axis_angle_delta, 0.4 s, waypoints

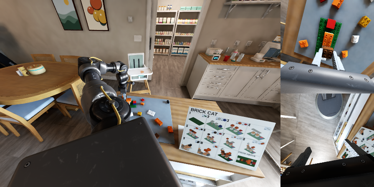R 364 -130 369, 0 0 -100, 0 100 0, 110. L 208 745 120, 0 0 -100, -32 -95 0, 31. Base. Head 67 39. Camera 83 79 690, 30 72 -63, 92 -39 0

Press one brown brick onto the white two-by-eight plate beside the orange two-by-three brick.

right position: 0.0 0.0 0.0
left position: -0.7 0.8 -1.4; rotation: 0.02 0.47 -0.88 0.5; gripper: 0.0
base: 0.0 0.0 0.0
